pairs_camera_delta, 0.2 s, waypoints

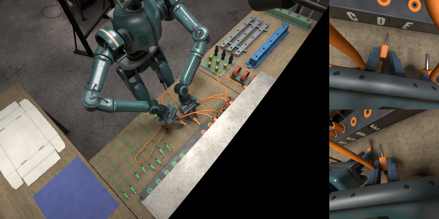R 87 66 1193, 69 38 61, -52 85 5, 15. L 174 46 1235, 41 74 53, -75 61 -27, 27. Base. Camera 1134, -9 -50 -86

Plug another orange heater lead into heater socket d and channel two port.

R: position x=+0 y=+0 z=+0 grip=-15 | L: position x=+5 y=+10 z=+9 rotation rx=-0.1 ry=+0.1 rz=+0.0
